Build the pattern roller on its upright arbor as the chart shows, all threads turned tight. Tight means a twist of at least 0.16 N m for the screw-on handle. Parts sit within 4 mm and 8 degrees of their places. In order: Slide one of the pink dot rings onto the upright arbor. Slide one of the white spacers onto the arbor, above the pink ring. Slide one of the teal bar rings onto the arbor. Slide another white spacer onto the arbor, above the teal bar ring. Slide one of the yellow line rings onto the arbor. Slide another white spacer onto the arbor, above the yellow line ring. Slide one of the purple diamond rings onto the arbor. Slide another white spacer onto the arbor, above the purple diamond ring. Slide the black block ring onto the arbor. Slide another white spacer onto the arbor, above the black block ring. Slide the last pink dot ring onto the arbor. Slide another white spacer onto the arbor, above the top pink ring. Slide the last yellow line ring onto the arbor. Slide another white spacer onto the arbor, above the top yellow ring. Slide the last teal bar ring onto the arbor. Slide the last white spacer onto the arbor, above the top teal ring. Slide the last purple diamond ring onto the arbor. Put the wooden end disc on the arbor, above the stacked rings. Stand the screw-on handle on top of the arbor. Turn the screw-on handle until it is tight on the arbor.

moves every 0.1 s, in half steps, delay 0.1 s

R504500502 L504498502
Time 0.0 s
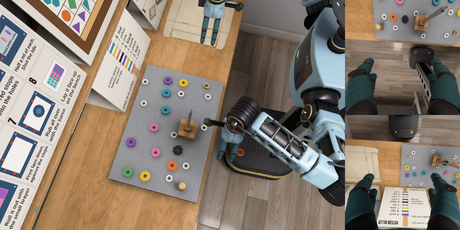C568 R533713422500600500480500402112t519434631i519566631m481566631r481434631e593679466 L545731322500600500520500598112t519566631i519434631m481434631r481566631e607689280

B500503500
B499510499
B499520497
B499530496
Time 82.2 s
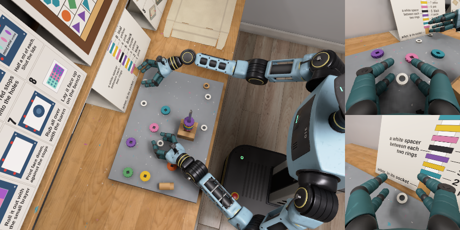C568 R468796417410537476474500597060t519462631i519538631m481538631r481462631e591770408 L487803342435537566571500570033t519525631i519475631m481475631r481525631e578783252

hold
hold
Lt500495500i500505500m500504500r500495500
L501502497
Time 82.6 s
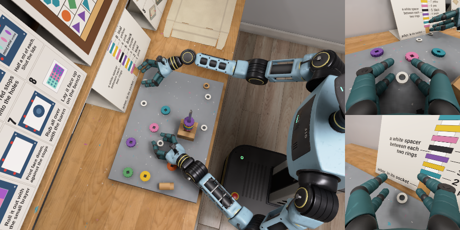C568 R468796417410537476474500597060t519462631i519538631m481538631r481462631e591770408 L487804342435537566571500570032t519524631i519476631m481475631r481525631e578783252

Lt500495500i500505500m500505500
Lt500497500i500503500m500505500r500495500
Lt500497499i500504499m500504499r500495499
Lt500493498i500510497m500511497r500488497
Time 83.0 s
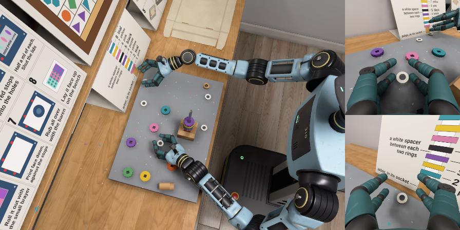C568 R468796417410537476474500597060t519462631i519538631m481538631r481462631e591770408 L487804342435537566571500570021t519518631i519481631m481478631r481521632e578783252

L502502499t500490497i500515495m500517495r500483494
L502498499t500502501i500498501m500503500r500498500
L503480498r500498500
L503454498
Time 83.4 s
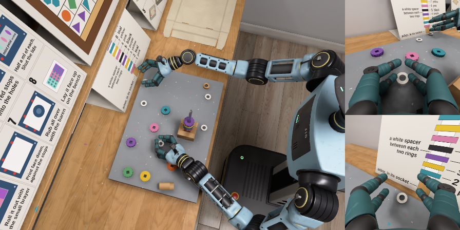C568 R468796417410537476474500597060t519462631i519538631m481538631r481462631e591770408 L487804342435537566571500570014t519516631i519486630m481481631r481520632e578783252

L502420499m500502500e482488490
L502394499r500497499
L504376500r500496499
L504364500m500503500
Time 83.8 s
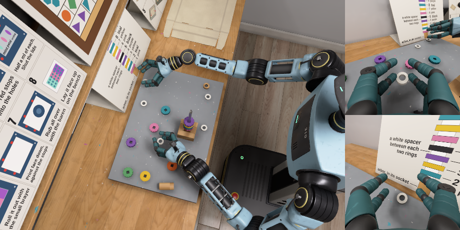C568 R468796417410537476474500597060t519462631i519538631m481538631r481462631e591770408 L487790342435537566571500571021t519519631i519482631m481480632r481520632e576781250

L506360499
L509356499500502500500m500504499e450472503
L516356499500508500500r500496499e442464498
L522358501500516500500e437454494
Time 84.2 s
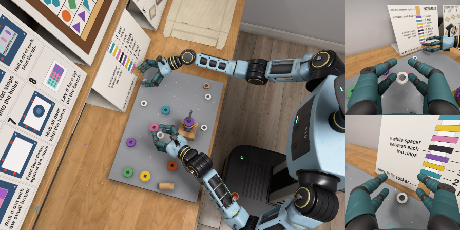C568 R468796417410537476474500597060t519462631i519538631m481538631r481462631e591770408 L488768342435537566571500570021t519519631i519482631m481480632r481520632e569778251

L532362506500524500500m500504499
L545370512500530500500r500495498
L566386527500536500500m500505498
L585408542500538500500
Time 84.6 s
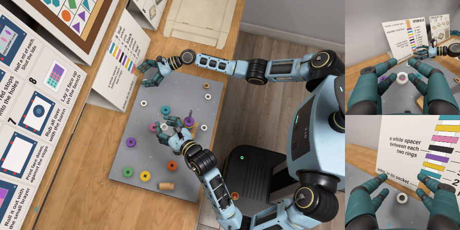C568 R468796417410537476474500597060t519462631i519538631m481538631r481462631e591770408 L494748343445538574580500560021t519519631i519482631m481480632r481519631e560770250

L599436554500536500500r500495498
L606462562500532500500
L598486557500524500500
L583500547r500494499
